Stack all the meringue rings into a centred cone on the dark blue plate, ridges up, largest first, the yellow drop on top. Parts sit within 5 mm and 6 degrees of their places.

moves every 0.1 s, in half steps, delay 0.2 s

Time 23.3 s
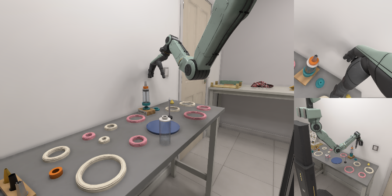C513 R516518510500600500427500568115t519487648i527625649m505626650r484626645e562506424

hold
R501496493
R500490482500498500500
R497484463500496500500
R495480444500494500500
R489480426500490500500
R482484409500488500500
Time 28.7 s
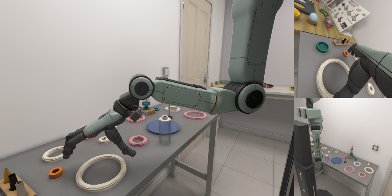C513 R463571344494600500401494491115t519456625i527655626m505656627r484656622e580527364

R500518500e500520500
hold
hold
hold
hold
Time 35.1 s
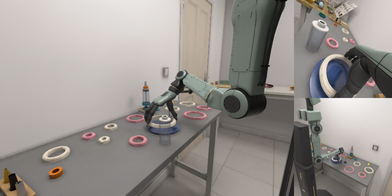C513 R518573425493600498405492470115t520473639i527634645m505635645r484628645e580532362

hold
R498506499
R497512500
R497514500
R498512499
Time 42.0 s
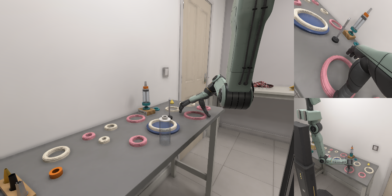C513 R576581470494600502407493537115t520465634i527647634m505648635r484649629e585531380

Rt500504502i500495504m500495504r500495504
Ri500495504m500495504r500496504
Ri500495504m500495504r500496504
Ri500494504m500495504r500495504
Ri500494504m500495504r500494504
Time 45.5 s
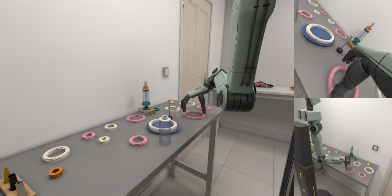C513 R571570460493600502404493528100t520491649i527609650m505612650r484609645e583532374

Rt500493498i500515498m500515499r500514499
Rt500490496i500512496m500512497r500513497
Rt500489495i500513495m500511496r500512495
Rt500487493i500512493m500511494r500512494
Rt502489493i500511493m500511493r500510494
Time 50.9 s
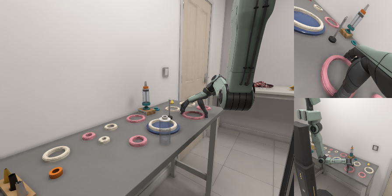C513 R575580470495600503411494545115t520475641i527630647m505632647r484626645e583531377

Rt499508503i500493502m500495501r500499500
Rr500498500
R497500500i499493503
R497498500
R500496500
R500494500500500503500
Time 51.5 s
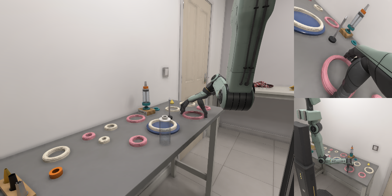C513 R574580470495600503411494545115t520477642i527630647m505631647r484624645e583531377

R500492500
R500488500
R500486500
R500482497500498500500
R498478493t499504501r500498501
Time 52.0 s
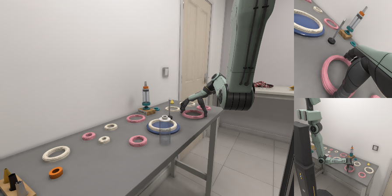C513 R574578470494600503411493545115t520478642i527630647m505631647r484624645e584531377

R494474485500496500500
R489470475500490500500
R482472459500484500500
R476474444500480500500
R471472426499474502500
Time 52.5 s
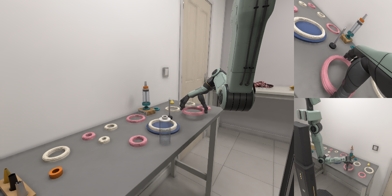C513 R573571466494600503408493540115t520477642i527629647m505630647r484624645e583531376

R464470415499468502500
R450476417498468499500
R435482422497468500500
R422490435499470502500
R411498447499474502500
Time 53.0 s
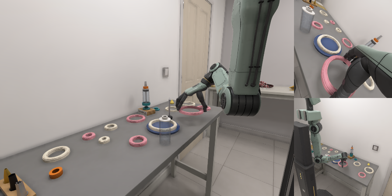C513 R561564445494600502401494514115t520477642i527629647m505630647r484623645e580532365

R404504456499478502500
R401508462499480502500
R402508468497480503500t498504501m501496501
R408510470497482503500
R422514474500486503500
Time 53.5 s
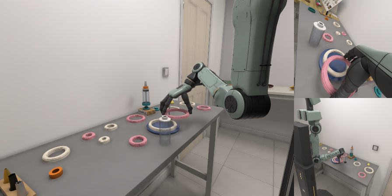C513 R539563432494600500400494492115t520477642i527629647m505630647r484623645e580532358

R439518480500490503500
R463522488500494503500
R483524496500496503500
R493516499
hold
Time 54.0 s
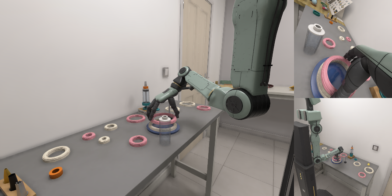C513 R520569426494600499402494479115t519477642i527629647m505630648r484623645e581532359

R500500500
hold
hold
R500508500
R500514503
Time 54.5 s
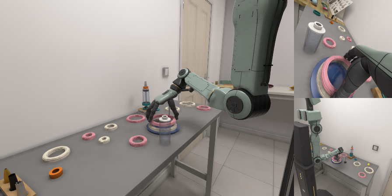C513 R519570425493600499402493479115t519477642i527629647m505630648r484623645e581532359

R500516503
R500512503
R500510500t500504501r501498501
R500506500
hold
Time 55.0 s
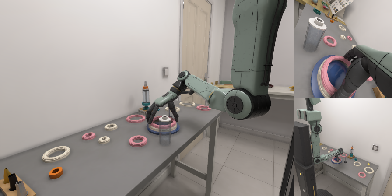C513 R519573426493600498402493479115t519477642i527629647m505630648r484623646e581532359

hold
Rt500503501i499496501m500497501r500499500
Rt500501500i500499500m500499500r500499500
Rt500499500i500501500m500501500r500501500
Rt500499500
Rt499499499i500500499m500501499r500501500
Rt498500499i500502499m500501499r500501500
Rt504497497i500506496m500503497r500503499
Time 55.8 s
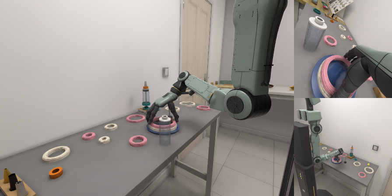C513 R519574426493600499402493479115t520475641i527631647m505631648r484624646e581532359

Rt506493495i500504495m500508494r500509495
Rt499489493i500513487m500511492r500511493
R500500500t496493496i500514489m500510493r500514490
Ri500510494r500512492
Rt499502501
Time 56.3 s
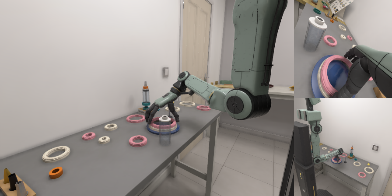C513 R519574426493600499402493479115t524469637i527635642m505639641r484633641e581532359

R500498500t500502502i500499501
R500488500
R500476500i500499500r500501499
R502466501t500501500
R503464505500502500500
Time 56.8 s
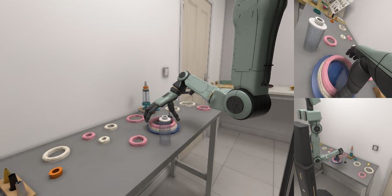C513 R519573426493600499402493479115t520467636i527645636m505645637r484644634e581532359

R510468519500508500500
R519472537500514500500
R531480557499522502500
R538488573500528500500
R541492581498532499500t500499500
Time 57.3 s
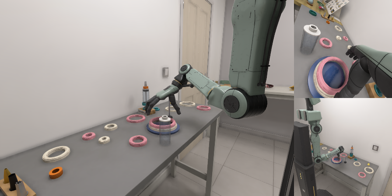C513 R522564430493600499401493485115t520469637i527644636m505645637r484645633e580532362

R543494586498534499500
R545496587501534498500
R546496588501534498500
R548498587501532498500
R546498585501532498500
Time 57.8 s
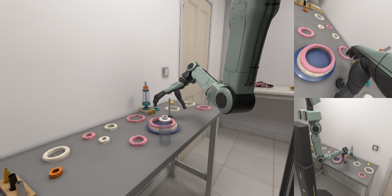C513 R532561450492600500401492512115t519467637i527644636m505645637r484645633e578532372

R545500587501534498500
R546500588503534497500
R546502588503534497500
R545504587503534500500
R546506585503534500500
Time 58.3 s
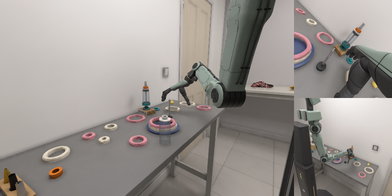C513 R547561477493600502411493546115t519467637i527644636m505645637r484645633e580530384

R546506585501534498500
R546508588501534498500
R545510587501534498500
R545512587501534498500
R546512588504534498500
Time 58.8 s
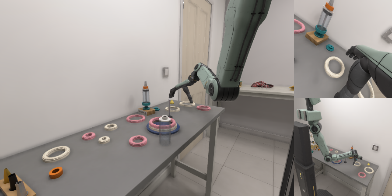C513 R560562501494600504431493572115t519467637i527644636m505645637r484645633e582526397

R545512587504534498500
R543514586501534498500
R543514586501534498500
R543516583504532498500
R538520570504528498500
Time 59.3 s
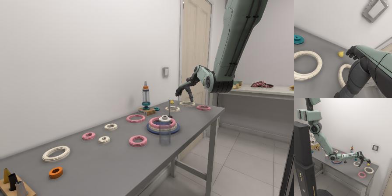C513 R573566526496600505458494590115t519467637i527644636m505645637r484645633e584519413

R529524556501522498500
R517526535501514498500
R507524516503508497500
R500516503
hold
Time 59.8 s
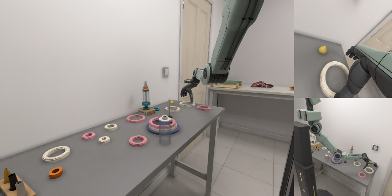C513 R583572543498600505480494598115t519467637i527644636m505645637r484645633e586510426

R498502499
hold
R500502500
R500512500
R500522500
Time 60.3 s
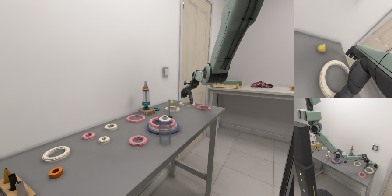C513 R583574544499600506481493598115t519467637i527644636m505645637r484645633e586510426

R500524500
R500522500
R500516500
R499508502
hold
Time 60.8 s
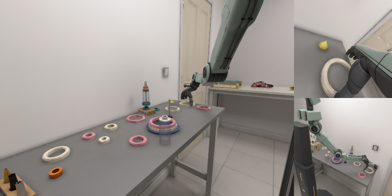C513 R583579544499600506481494598115t519467637i527644636m505645637r484645633e586510427

hold
R500500500
hold
Rt500502500i500499501m500498501r500499501
Rt500505503i500496504m500495504r500495504
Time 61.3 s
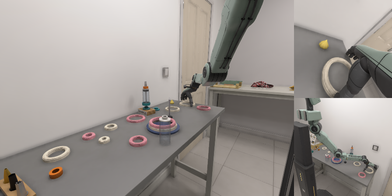C513 R583580544499600506481494598115t519467637i527644636m505645637r484645633e586510427

Rt500505503m500495504
Rt500505503i500494504m500495504r500495504
Rt500503501i500493504m500495503r500495504
Rt500501500i500494504m500495504r500495504
Rt500501500i500495503m500495503r500494504
Rt500503502i500495503m500495503r500494503
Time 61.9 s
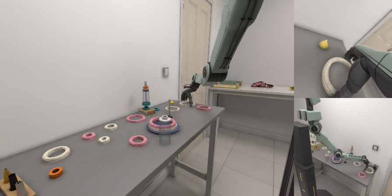C513 R583580544499600506481493598115t519474640i527637642m505638642r484639638e586510427

Rt500504502i500495503m500495503r500494503
Rt500504503m500495503r500495503
Rt500498499i500495503m500495503r500496503
Ri500495502m500495502r500495502
Ri500494502m500495501r500494501
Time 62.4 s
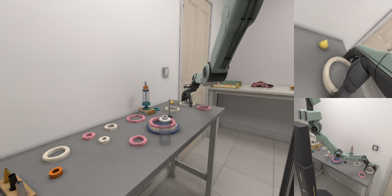C513 R583580544499600506481494598115t519477642i527629647m505630648r484630644e586510427

Ri500496501m500495500r500494500
Rm500496501r500496500
Ri501496501m500499501r500495500
Ri501493501r500495500
Rt500502501i500498501r500497500
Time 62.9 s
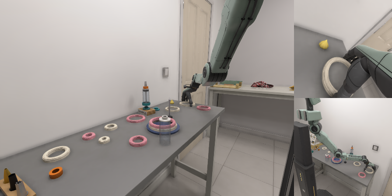C513 R583580544499600507481493598115t519474640i527623649m505623650r484621646e586510427

Rt500506502i499498501m500499500
Rt500509503i499495501m500498500
Rm500497500
R500500500i500493501m500496500
R500498500t500503501
R500494500i500494502
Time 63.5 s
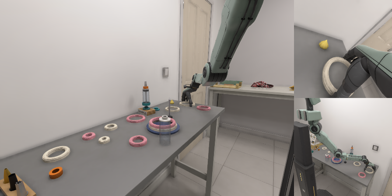C513 R583580544499600506481494598115t520478642i527622649m505624650r484617645e586510427

R500494500
R500492500
R498490499
R498488499
R500486497
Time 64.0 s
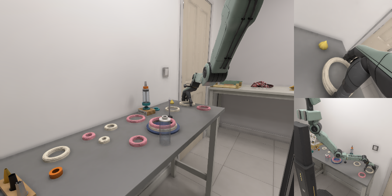C513 R583578544499600506481493598115t520478642i527621650m505622650r484617645e586510427

R501484493500498500500
R500480487500496500500
R499478479500494500500
R497478469500490500500
R496480452499484502500
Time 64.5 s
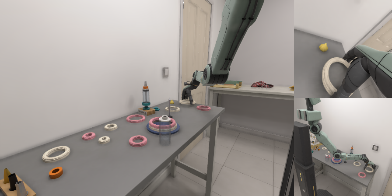C513 R583574542499600507479493598115t520478642i527621650m505622650r484617645e586512425

R494482438499480502500
R491484420500476500500
R490488406500470500500
R489488397499468502500
R486488398497468500500
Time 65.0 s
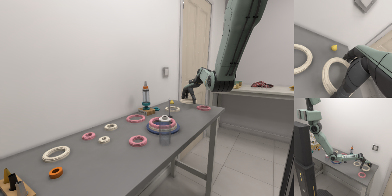C513 R581569525498600507461492592115t520478642i527621650m505622650r484617645e586520412

R484490398497468500500
R484490398497466500500
R482490397497466500500t499503501
R482490397496468502500
R482490397496468502500
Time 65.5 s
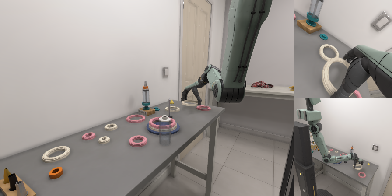C513 R577565496496600507435492575115t520478642i527621650m505622650r484617645e585528392

R481492398497468500500
R478494398497468500500
R475494399497466500500t500504501r500498500
R471496400497466500500
R463496404497466500500
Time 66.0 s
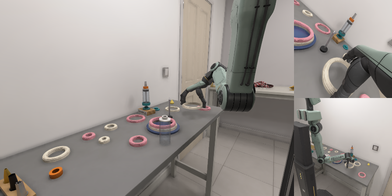C513 R571562467494600505415493552115t519478642i527620650m505621650r484617645e582531375

R453496409497466500500
R444498414497464500500
R433500424497464500500
R424498434497466500500
R413498445497468503500
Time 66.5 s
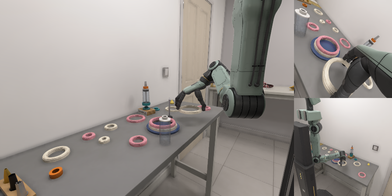C513 R558561442494600503403494522115t519478642i527620650m505621650r484615645e579532360

R405500455497468503500
R403500463499470502500
R404502472499472502500
R414508481499478502500
R429514488499482504500
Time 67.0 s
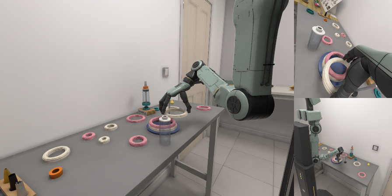C513 R533561428494600500401494492115t519478642i527620650m505621650r484615645e581532355

R452520492499488504500
R474520497
R490512499500498503500
hold
hold
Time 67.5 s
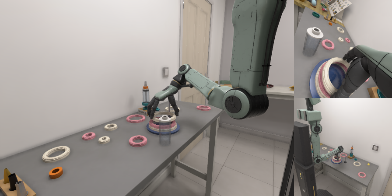C513 R520565426494600498402494480115t519478642i527620650m505621650r484615645e581532360

R497508500i499495500
R496516499
R496516499
R497514500t500505503i501497501m500498500
R499512502t500504502r500499500
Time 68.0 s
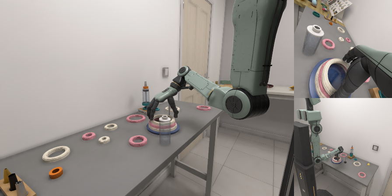C513 R519567426493600499402493479115t519481642i526616650m505620650r484615645e581532360

R500510500
Ri500496501
Rt500503501i499495501
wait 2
R500506500
R500502500
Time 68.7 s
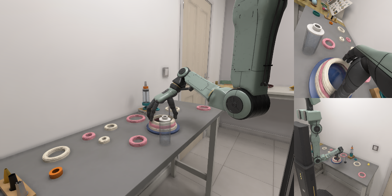C513 R519568426493600499403493479115t519481643i527618650m505620650r484614645e581532359

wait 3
Rt500502500i500497500m500499500
Rt500501500i500499500m500499500
Rt500499500i500501500m500501500
Rr500501500
Rt500499499i500501500m500501500r500502500
Rm500501500
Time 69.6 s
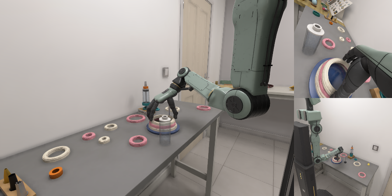C513 R519568426493600499403493479115t519480643i527619650m505620650r484614645e581532359

Rt498498498i500500501m500504500r500504500
Rt500494496i500509497m500510498r500509500
Rt501490495i500516493m500515494r500515497
Rt501491495i500515491m500514492r500515495
Ri500508495r500510494
Rt500500499i501507494r500509494
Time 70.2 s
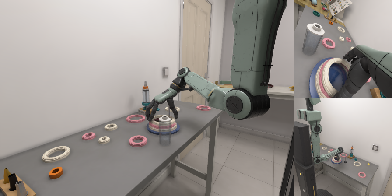C513 R519569426493600499402493479115t519472639i527626649m505631647r484625645e581532359

R500498500t500502501i500504497
R500486500t501502501i500503498
R499474502t501502501
R497464503t500503501
R495460503t500503502
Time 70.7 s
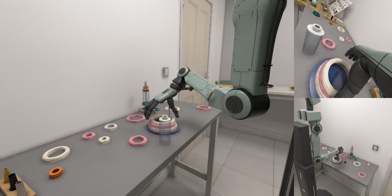C513 R519568425493600499402493479115t519469637i527639641m505639642r484639637e581532360

R484468513
R472484524
R456500537
R442510548500498500500
R431514557
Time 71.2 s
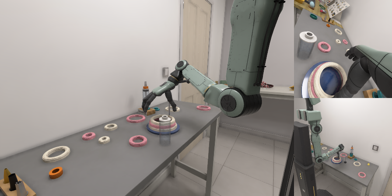C513 R515559429493600499402493479115t520473639i527639641m505639641r484640637e579532366

R423516564500498500500
R421520564
R421520564502498501500
R423520561
R430522556
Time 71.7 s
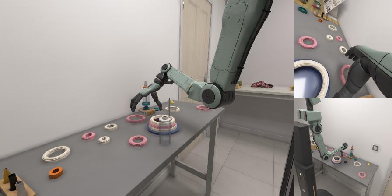C513 R498562443494600498403494477115t520473639i527639641m505639641r484640637e568529385

R443524544502500501500
R459526531
R476528519
R491526508
R499516502
